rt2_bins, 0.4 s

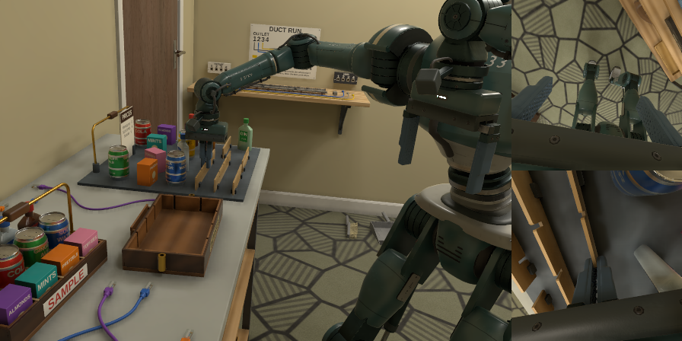R 356 -574 860, 0 0 -100, 81 -59 0, 4. L 321 145 1092, 0 0 -100, 0 -100 0, 110. Base. Camera 868 539 1304, -49 -80 -35, -86 50 6

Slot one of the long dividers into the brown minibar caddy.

0 128 128 135 128 128 128 255 128 128 128 128 128 128 0 128 128 128
